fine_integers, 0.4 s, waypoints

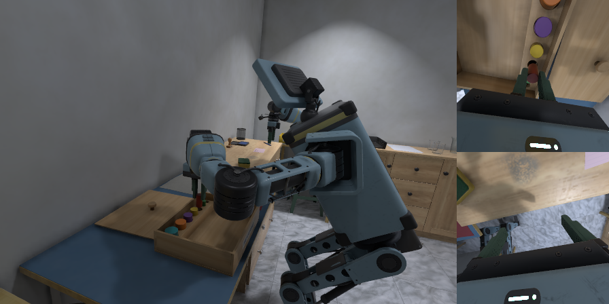R 357 -446 191, 0 0 -100, 0 -100 0, 110. L 484 292 96, 1 -1 -100, 100 0 1, 22. Base. Camera 141 978 462, 32 -91 -25, -94 -34 5
35719,-44571,19053,31415,-10,3,11000,48426,29181,9565,22074,22158,-30,2173,0,0,0

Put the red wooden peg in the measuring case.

35712,-44575,19040,31419,-9,-1,11000,48356,29325,9136,22067,22162,-30,1385,-9,-14,0
